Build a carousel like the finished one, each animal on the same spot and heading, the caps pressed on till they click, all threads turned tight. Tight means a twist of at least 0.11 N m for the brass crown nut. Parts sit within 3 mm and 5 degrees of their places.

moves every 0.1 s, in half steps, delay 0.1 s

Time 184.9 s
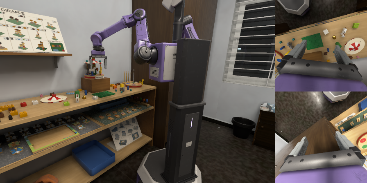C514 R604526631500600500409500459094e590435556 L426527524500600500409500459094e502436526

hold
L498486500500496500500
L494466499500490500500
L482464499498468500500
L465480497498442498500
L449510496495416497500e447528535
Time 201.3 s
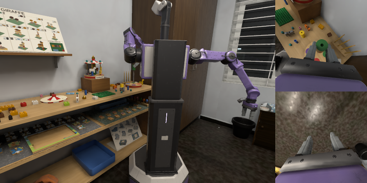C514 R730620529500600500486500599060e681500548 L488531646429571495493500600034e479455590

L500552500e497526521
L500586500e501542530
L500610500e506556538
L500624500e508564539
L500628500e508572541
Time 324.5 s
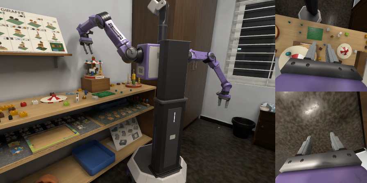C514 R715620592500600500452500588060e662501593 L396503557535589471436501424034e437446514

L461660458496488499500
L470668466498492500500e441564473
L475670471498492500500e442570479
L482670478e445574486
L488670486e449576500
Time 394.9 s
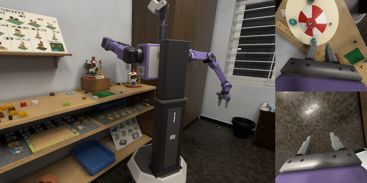C514 R715621592500600500452500588060e662501594 L472539631503600500484500401034e432479556

L476560350498572500500e415540396
L478562348495572497500e424546392
L480562347490574489500e434552391
L481564343480574477500e447558395
L483562341468572466500e461554405
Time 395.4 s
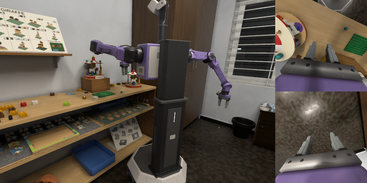C514 R715621592500600500452500588060e662501594 L467551601507600495438500421034e417488534

L486556344450568455500e475548433
L489552352435562449500e489540469
L490560374428552453500e499540506
L492570400433540460500
L494572434451526473500
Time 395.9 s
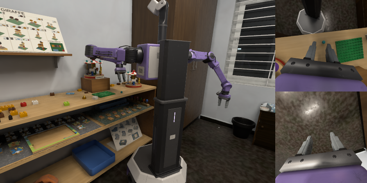C514 R715620592500600500452500588060e662501594 L465562575524586455413499451034e414496526

L496566462471514484500
L499544484487506494500
hold
L500508498
hold
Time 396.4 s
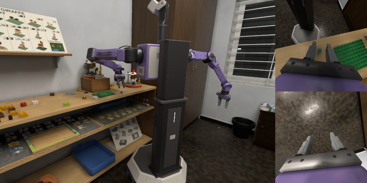C514 R715620592500600500452500588060e662501594 L465572568527574439409500459034e415501531

hold
L500500500
L500510500
L500532500
L500550500
L500560500e506534511
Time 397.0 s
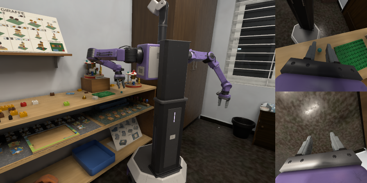C514 R715621592500600500452500588060e662501594 L465575568527574439409500459034e415503532

L500550500
hold
L500514500
hold
hold
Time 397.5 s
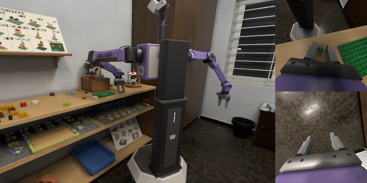C514 R715620592500600500452500588060e662501594 L465582568527574439409500459034e416507533

hold
L500500500500500500466
hold
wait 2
L500496500
L500476502
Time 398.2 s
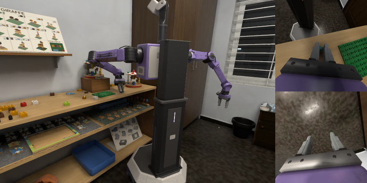C514 R715620592500600500452500588060e662501594 L465583568527574439409500459016e416507533

L503452508500498500500
L511426533500490500500
L521408559500480500500e506462523
L533404594500470500500e517464546
L543404617500464498500
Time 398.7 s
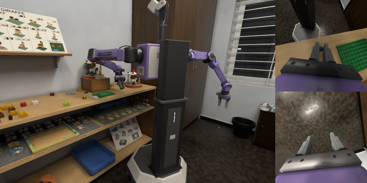C514 R715620592500600500452500588060e662501594 L467570574531575441412500453016e416500536

L547408630500460498500
L549410634500458500500
L550412636500458500500e546466574
L550412636500456500500e550470571
L548412638502456500500e553474569
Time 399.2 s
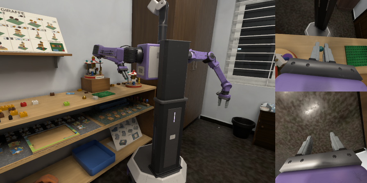C514 R715621592500600500452500588060e662501594 L476552600546574451428499431016e425493551

L548412636502456500500
L545418631502458500500
L541430621502462500500
L531468592502472500500
L519504560502482500500
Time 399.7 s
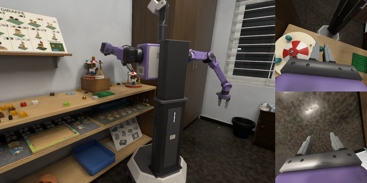C514 R715621592500600500452500588060e662501594 L485535627558574467451499413016e437487564

L509522529500490500500
L502518512
hold
hold
hold
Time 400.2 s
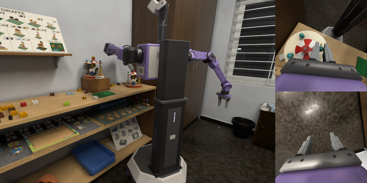C514 R715620592500600500452500588060e662501594 L487537633560574470456500410016e440489567

hold
hold
hold
hold
L511508492
L520516485e489508492
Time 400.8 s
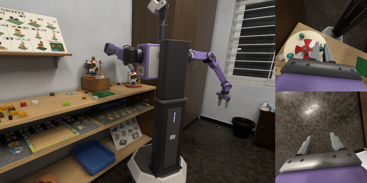C514 R715621592500600500452500588060e662501594 L487538632560574470456500410016e439489566

L527520480e487510492
L527520480
L520514485
L511508492
hold
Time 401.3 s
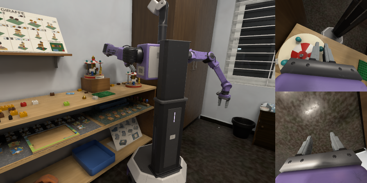C514 R715620592500600500452500588060e662501594 L492541629560574470456500410016e437490565

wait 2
L500504500
L500508500
L500510500
L500510500
L500508500
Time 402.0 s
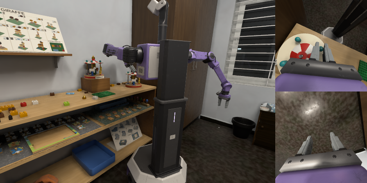C514 R715621592500600500452500588060e662501594 L492542629560574470456500410016e437491565

L500508498
L500508498
L500508498
hold
hold
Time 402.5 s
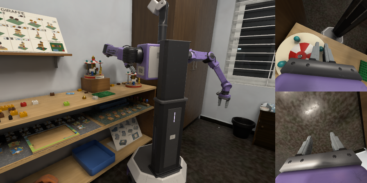C514 R715620592500600500452500588060e662501594 L492544629560574470456500410016e437491565

hold
hold
L498506500
L498514500
L498520500
L500520500
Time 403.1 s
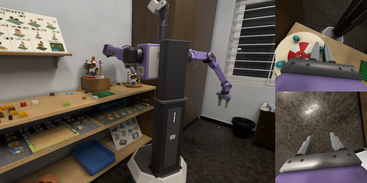C514 R715620592500600500452500588060e662501594 L492545629560574470456500410016e437492565

L500520500
hold
hold
hold
hold
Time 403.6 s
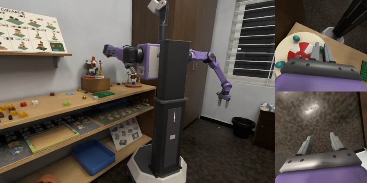C514 R715621592500600500452500588060e662501594 L492546629561574471456500410016e437492565

hold
L498508500
L498500500
L498498500
L498498500500500502514
hold
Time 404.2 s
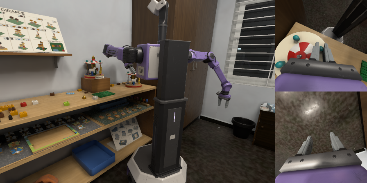C514 R715621592500600500452500588060e662501594 L492546629560574470456500410030e437492565

hold
hold
hold
hold
L500476500
L497452496500502500500e497484494
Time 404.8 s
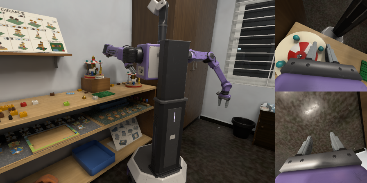C514 R715620592500600500452500588060e662501594 L492545629560575470456500410030e437491565

L485428480502514502500
L467424459503532506500
L436452425508558511500
L409490395512582514518e466480461
L389522376514598514500e451492445
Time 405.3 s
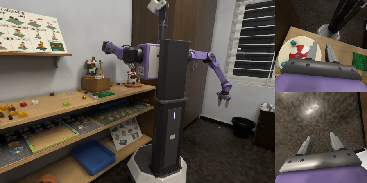C514 R715621592500600500452500588060e662501594 L484534619547579460434500425048e434484561

L381534371516606514500e441504432
L379536371520608511500e435510419
L379536373522610509500e430520404
L381538375523610504500e430530388
L382538379523608503500
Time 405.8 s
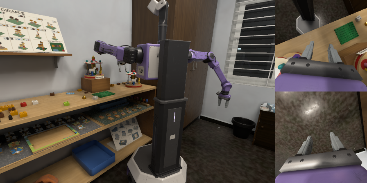C514 R715621592500600500452500588060e662501594 L462540596510587452402501482048e424486548

L384538381522608499500
L386536382521608495500
L390536382519608493500
L392536381519608489500
L397534385516604487500
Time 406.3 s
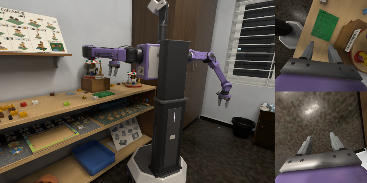C514 R715620592500600500452500588060e662501594 L437548570481595474420501560048e412499508

L401532386514602486500
L406530389510600486500
L408530391508600485500
L408532391505602481500e614510334
L407532385503604479500
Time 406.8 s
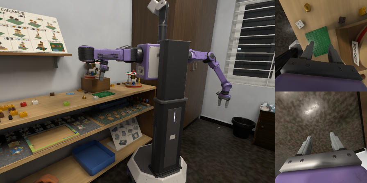C514 R715621592500600500452500588060e662501594 L418555547483598496478500598048e428501465

L404534379501606478500
L404534375497608478500
L413546386495598481500
L428562404494584485500
L451572433494558489500
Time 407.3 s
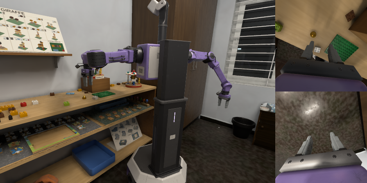C514 R715620592500600500452500588060e662501594 L400563523497600502546500589048e444508450

L474570464495534495500
L490554485
L497530496
hold
hold
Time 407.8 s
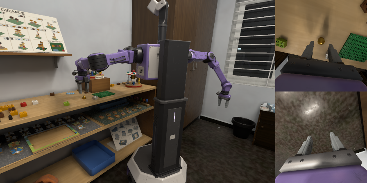C514 R715620592500600500452500588060e662501594 L396573519500600500559500581048e445510450

hold
L500524500
L500546500
L500564500e497520507
L500562500
L500544500
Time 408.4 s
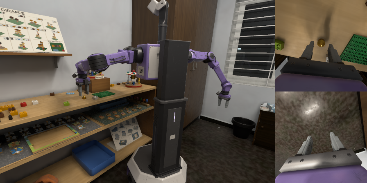C514 R715620592500600500452500588060e662501594 L397580519500600500559500581048e444513451

L500524500
hold
hold
hold
L500500500500500500460
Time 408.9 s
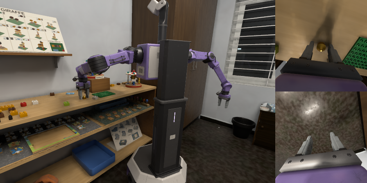C514 R715620592500600500452500588060e662501594 L397585519500600500559500581048e444513452

L500500500500500500460
L500500500500500500470
hold
L500494500
L500474500500498500500
L505450507500494500500
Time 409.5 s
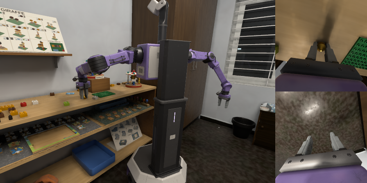C514 R715620592500600500452500588060e662501594 L397584519500600500559500581028e444513451

L525432532500472500500
L549422565500448500500
L572426598500422500500
L585434618500406500500
L593442627500398498500
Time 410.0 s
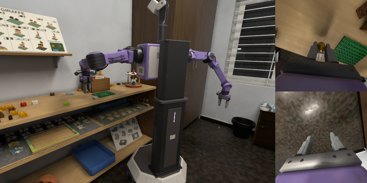C514 R715620592500600500452500588060e662501594 L404571529499600500532500595028e438506455

L597444630502394498500
L597444630502392498500
L597444630502392500500
L598444632500392500500
L598444632500392500500
